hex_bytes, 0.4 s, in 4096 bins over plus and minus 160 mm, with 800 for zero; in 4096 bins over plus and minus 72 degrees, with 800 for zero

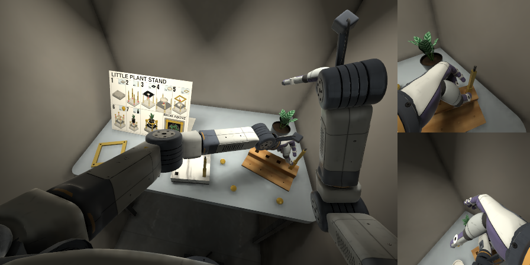R 302 249 421, -19 57 79, 97 0 24, 96, tips 15 -12 123, 21 106 124, 4 106 125, -13 107 122, -28 104 102. L 379 564 363, 51 78 -36, -58 0 -81, 19, tips 15 -23 124, 15 -71 125, 6 -44 74, -10 -40 66, -22 -39 60. Base. Camera 1480, 0 75 66, 100 0 0

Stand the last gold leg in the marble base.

8008008008008008000008008008008008008008008008008008008008008008007FC7FA8F9800800800CBB800800800800800800800800800800800800800800800800800800
